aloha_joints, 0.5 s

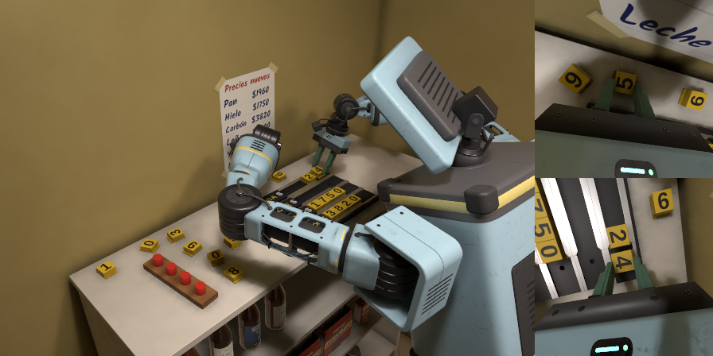R joints 123 23 -97 78 -71 69 -46, 584 -48 44, 8 36 -93, 98 13 14, 33. L joints 115 32 -88 83 -105 84 62, 634 193 23, 33 6 -94, 18 -98 0, 33. Torso joints 443. Base. Camera -335 820 766, 70 -50 -52, -59 -81 -1
[2.014, 0.556, -1.532, 1.451, -1.837, 1.474, 1.083, 0.30, 2.154, 0.404, -1.697, 1.369, -1.239, 1.211, -0.799, 0.30, 0.443, 0.000, 0.000, 0.000]

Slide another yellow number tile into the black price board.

[2.014, 0.557, -1.532, 1.453, -1.837, 1.474, 1.084, 0.22, 2.119, 0.337, -1.684, 1.216, -1.149, 1.329, -0.861, 0.22, 0.443, 0.000, 0.000, 0.000]
